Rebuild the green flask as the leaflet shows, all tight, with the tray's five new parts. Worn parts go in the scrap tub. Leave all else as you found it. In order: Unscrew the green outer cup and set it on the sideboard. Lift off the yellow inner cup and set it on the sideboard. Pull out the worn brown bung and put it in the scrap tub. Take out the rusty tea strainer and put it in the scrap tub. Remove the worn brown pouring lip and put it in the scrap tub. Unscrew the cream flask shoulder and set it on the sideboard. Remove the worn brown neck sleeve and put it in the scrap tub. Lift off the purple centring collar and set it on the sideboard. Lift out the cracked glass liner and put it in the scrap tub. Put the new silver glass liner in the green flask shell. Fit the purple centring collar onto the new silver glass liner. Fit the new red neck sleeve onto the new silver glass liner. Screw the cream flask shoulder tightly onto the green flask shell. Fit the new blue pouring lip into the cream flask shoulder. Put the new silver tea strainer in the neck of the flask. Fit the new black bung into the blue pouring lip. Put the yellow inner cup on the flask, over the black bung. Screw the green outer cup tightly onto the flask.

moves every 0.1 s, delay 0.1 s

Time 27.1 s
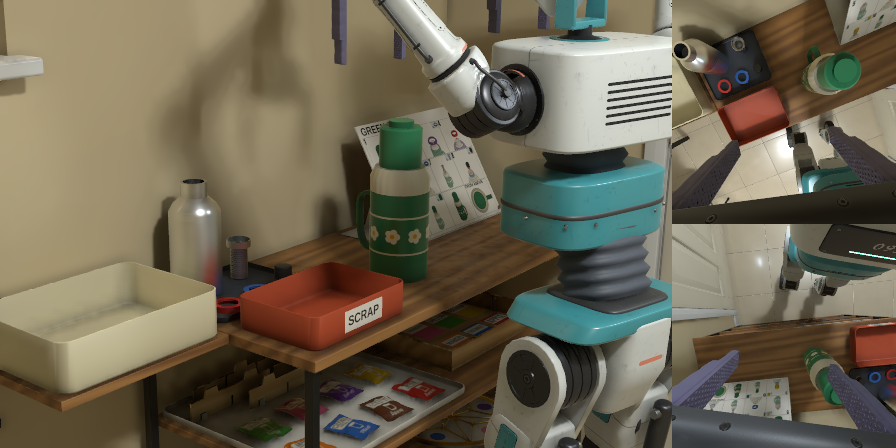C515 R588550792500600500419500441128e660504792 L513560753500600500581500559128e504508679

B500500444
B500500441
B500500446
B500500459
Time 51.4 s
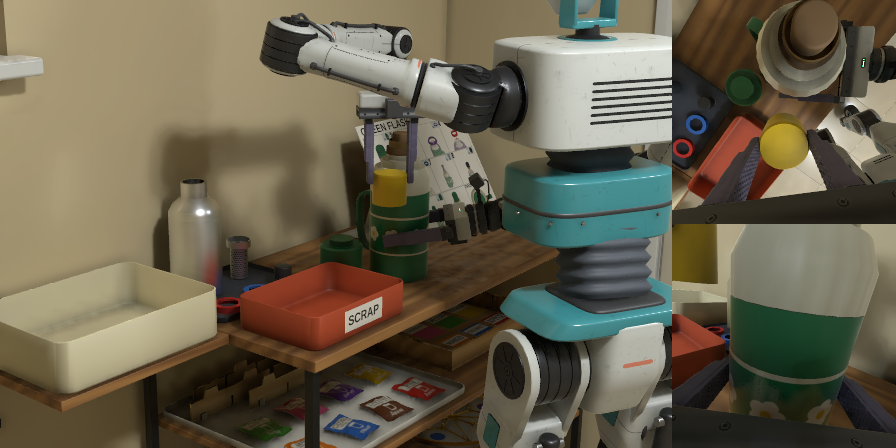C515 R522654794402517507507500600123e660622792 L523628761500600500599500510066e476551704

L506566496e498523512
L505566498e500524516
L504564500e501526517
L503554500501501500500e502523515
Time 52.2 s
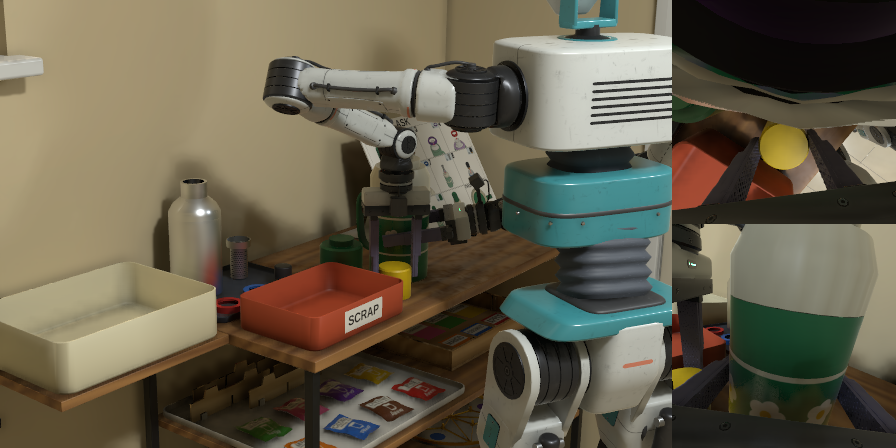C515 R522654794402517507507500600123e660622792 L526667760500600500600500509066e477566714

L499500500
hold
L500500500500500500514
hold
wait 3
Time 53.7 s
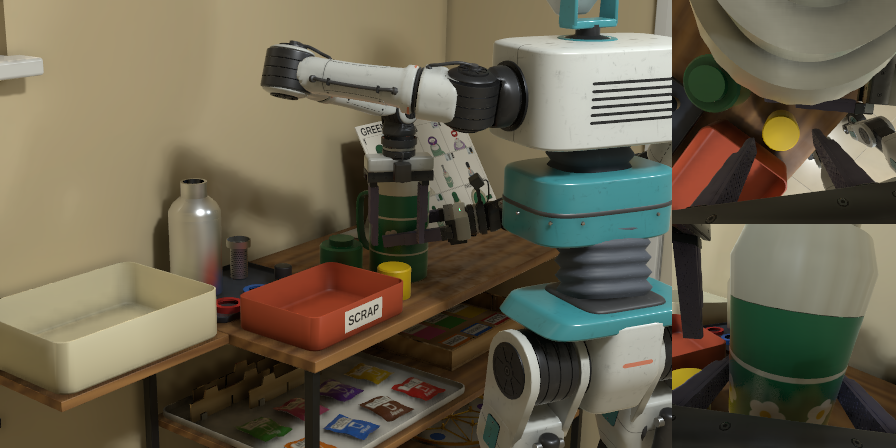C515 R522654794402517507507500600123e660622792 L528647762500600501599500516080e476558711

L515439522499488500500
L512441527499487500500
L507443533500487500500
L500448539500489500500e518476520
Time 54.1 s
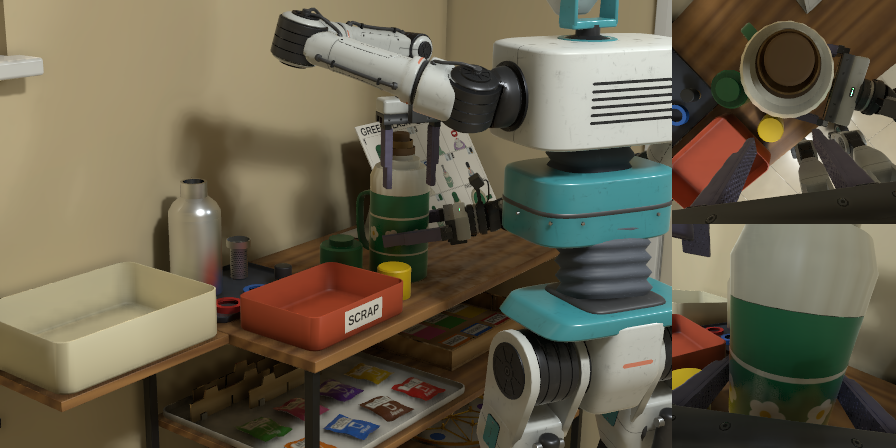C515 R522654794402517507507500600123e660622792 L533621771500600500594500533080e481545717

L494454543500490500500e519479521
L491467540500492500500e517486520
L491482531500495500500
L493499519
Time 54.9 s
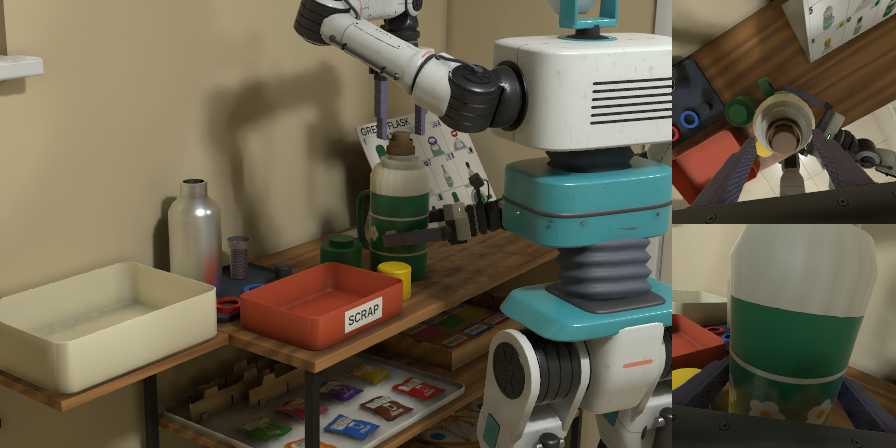C515 R522654794402517507507500600123e660622792 L530604793500600500587500549080e490538729

hold
hold
L500500499500500500460
L500500499500500500460
L500500500500500500460
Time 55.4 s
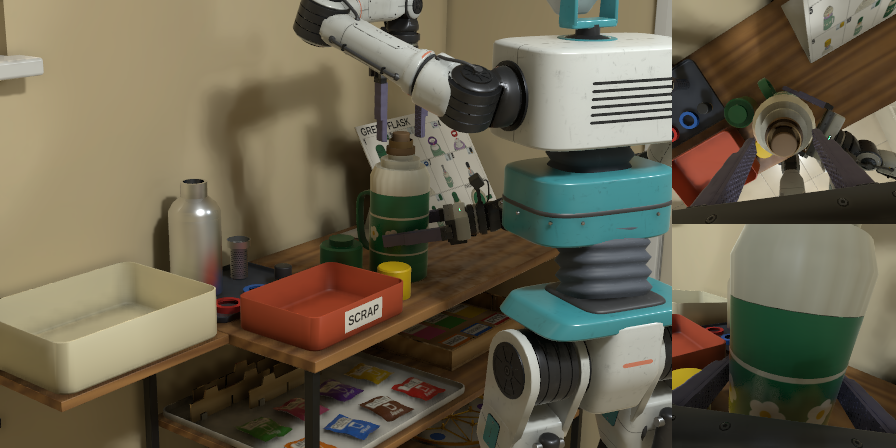C515 R522654794402517507507500600123e660622792 L530605793500600500587500549080e490539729

L500500500500500500460
L500500500500500500460
L500500500500500500460
hold
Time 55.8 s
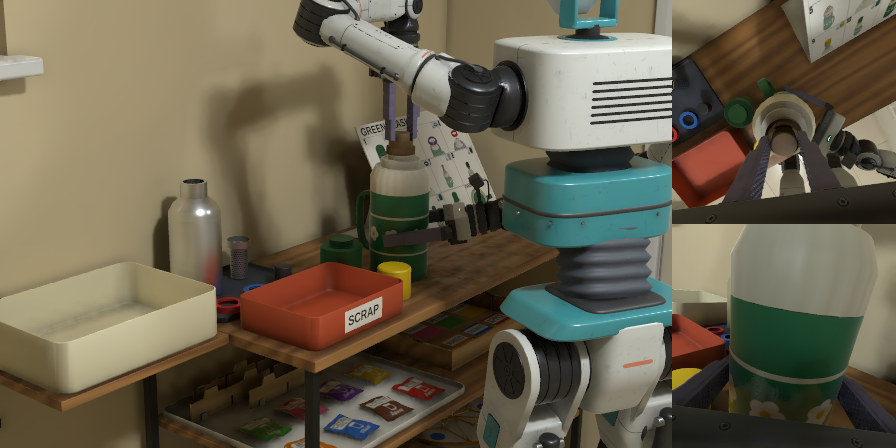C515 R522654794402517507507500600123e660622792 L530605793500600500587500549039e490539729

hold
L500496500
L500490500
L500484500
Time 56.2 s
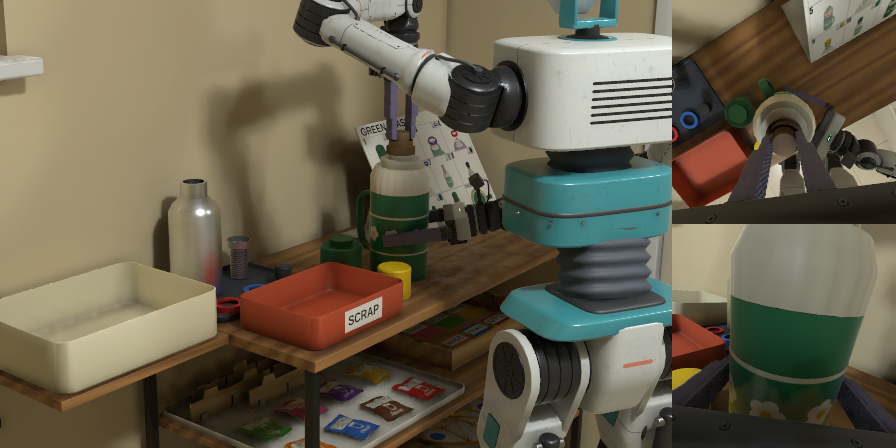C515 R522654794402517507507500600123e660622792 L530603793500600500587500549034e490538729

L500481500
L496482495
L490485487500499500500
L482495474500497500500e486499474
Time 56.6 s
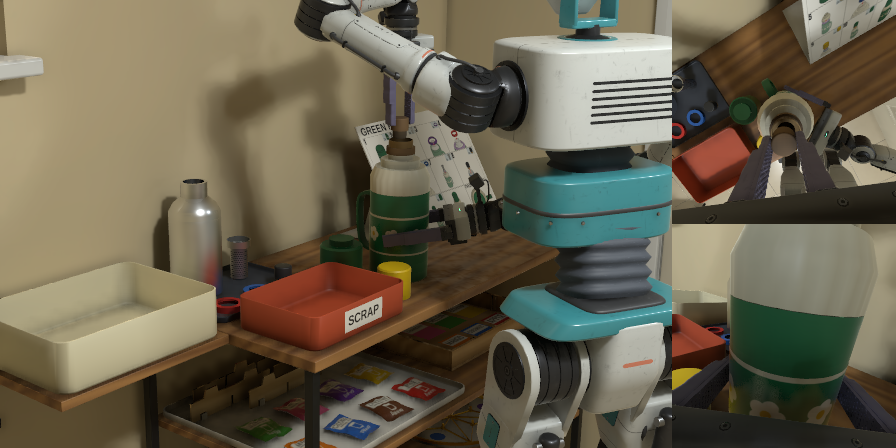C515 R522654794402517507507500600123e660622792 L528595791500600500587500549034e489536726

L476509461499496500500e478506461
L474523455499496500500e475516456
L474534457499495500500e477522456
L475542461499494500500
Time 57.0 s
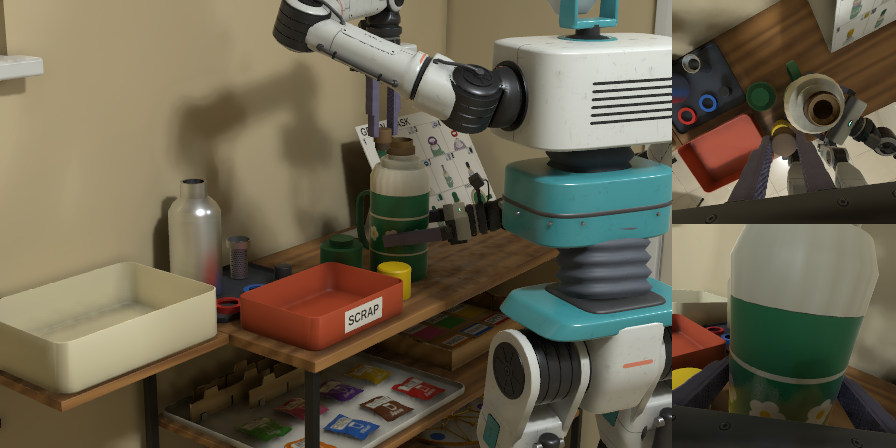C515 R522654794402517507507500600123e660622792 L518602775500600501584499554034e482539713

L476545465499494500500
L475547468500494500500
L474549472500493500500
L474550475500493501500
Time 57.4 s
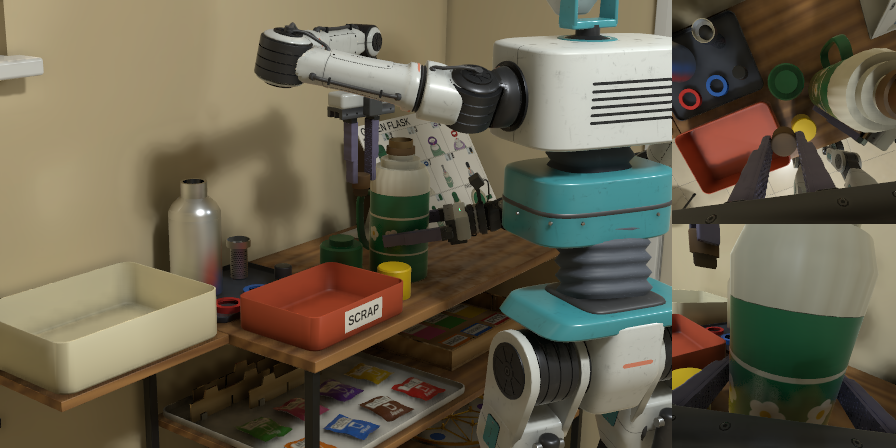C515 R522654794402517507507500600123e660622792 L506625759501600500578499563034e474555691

L474551477500494501500
L474552480500495500500e500518474
L473553482500495500500e501514481
L476553486500495501500e501511490
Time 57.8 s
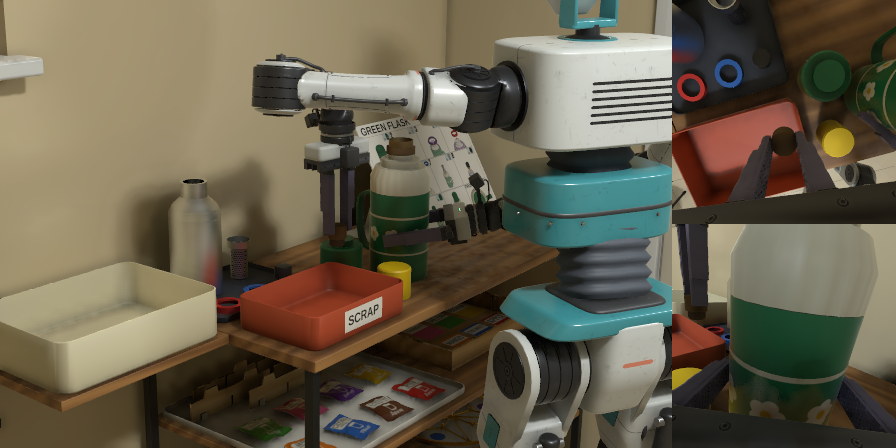C515 R522654794402517507507500600123e660622792 L496645751501600500573499569034e474562682

L480554489500495501500e499511497
L486546494e498511503
L494533497e498508506
L499519500e499504506
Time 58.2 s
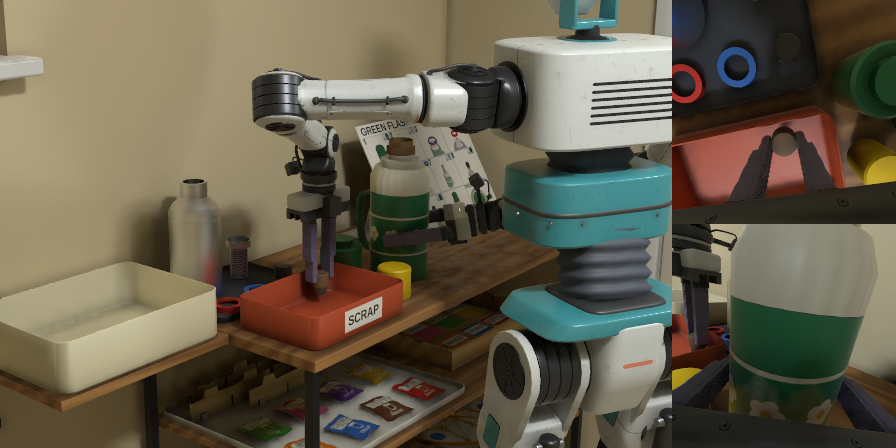C515 R522654794402517507507500600123e660622793 L488668747500600500569500572034e473568681

L500508500e501501502
Le501500499
hold
hold
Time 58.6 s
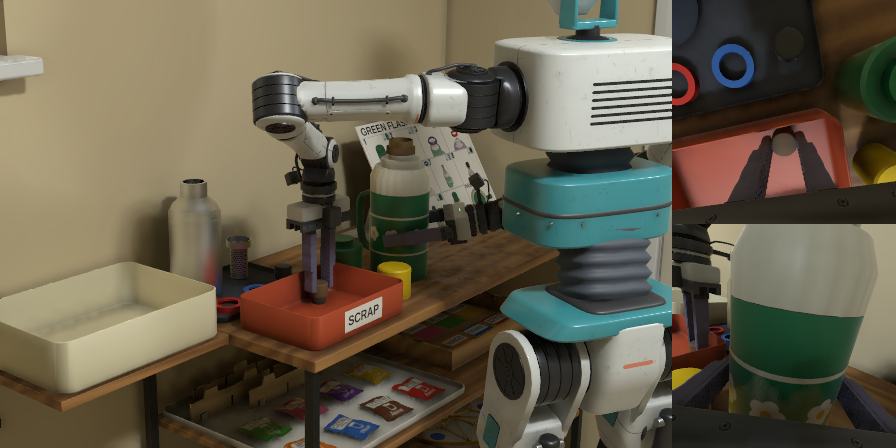C515 R522654794402517507507500600123e660622793 L488670747500600500569500572034e473568681

L500500500500500500535
hold
hold
hold
hold
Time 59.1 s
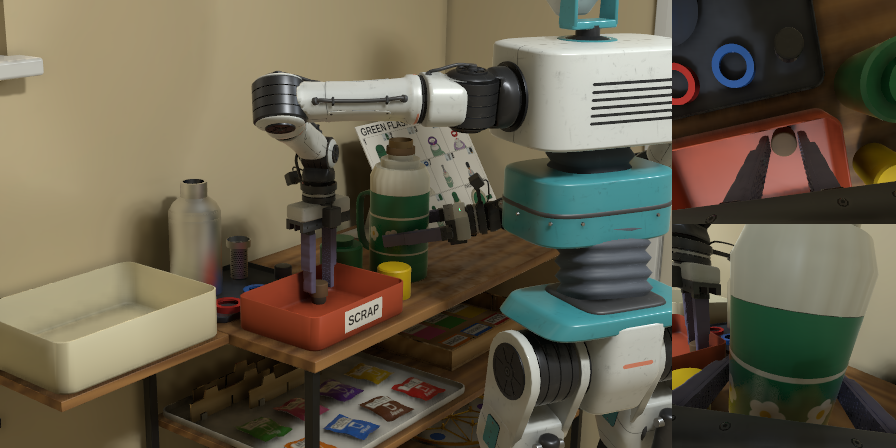C515 R522654793402517507507500600123e660622793 L488670747500600500569500572050e473568681

hold
hold
hold
L500496500
L500489500
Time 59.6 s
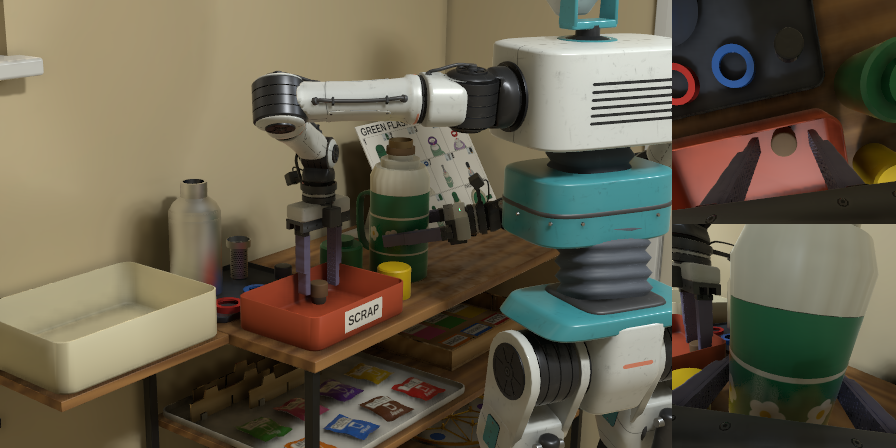C515 R522654794402517507507500600123e660622793 L488669747500600500569500572069e473568681

L504475502500502500500
L512457507500507500500
L521446513500512500500
L530444518499515500500
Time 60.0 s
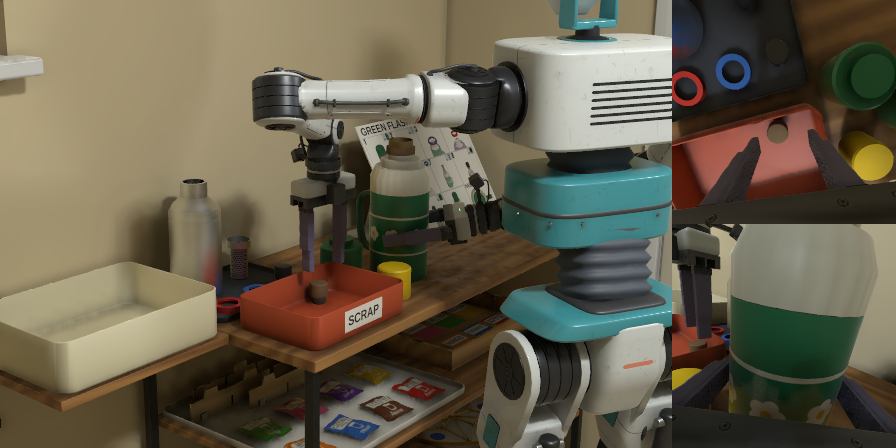C515 R522654794402517507507500600123e660622792 L492655749500600501574500567069e474566679

L536446523499518500500
L539449526499520500500
L540451528500520500500e503473542
L540452530500520499500e508470546
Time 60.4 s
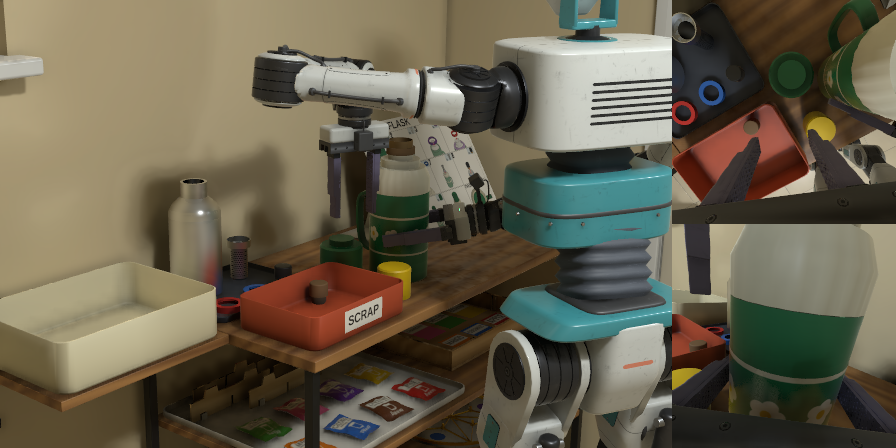C515 R522654793402517507507500600123e660622793 L507632759499600500589500545069e473560690

L539452532499520499500e512470547
L537454535499520499500e517472548
L532457541500518500500
L527462547500517500500
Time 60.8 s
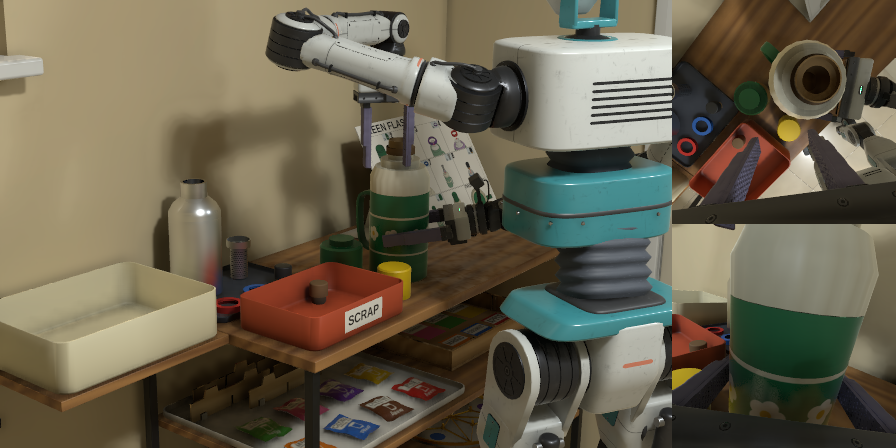C515 R522654793402517507507500600123e660622792 L525609776499600500599501513069e481544716

L518474546500514499500
L507490539501509499500
L500506525501505500500
L498517511
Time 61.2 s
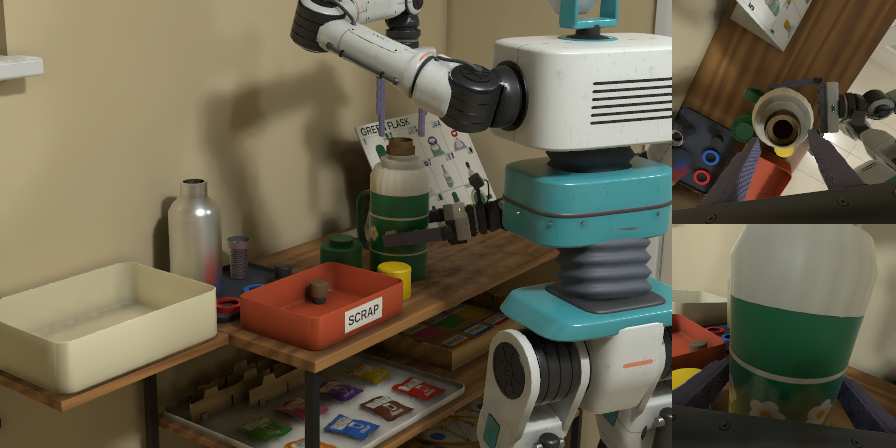C515 R522654793402517507507500600123e660622792 L530603792500600499600500499069e488541728

L499517502
L499508500
L499502500
hold
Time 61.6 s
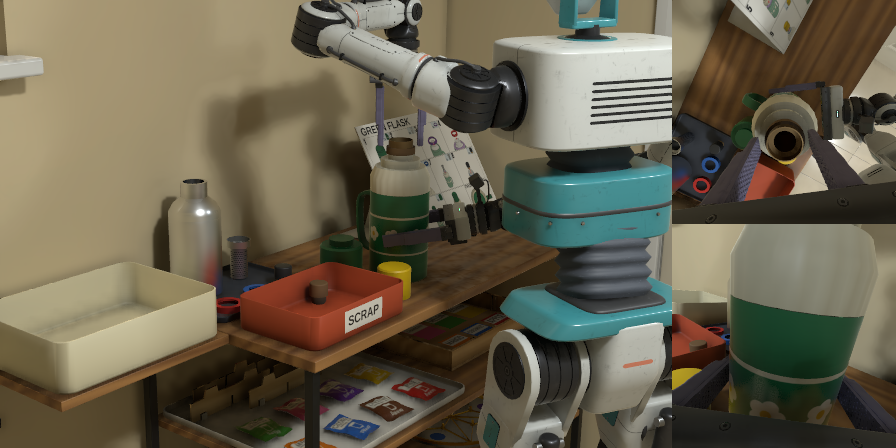C515 R522654794402517507507500600123e660622792 L530608793500600500600500498069e489544731

hold
L500500500500500500460
L500500500500500500460
L500500500500500500460
hold
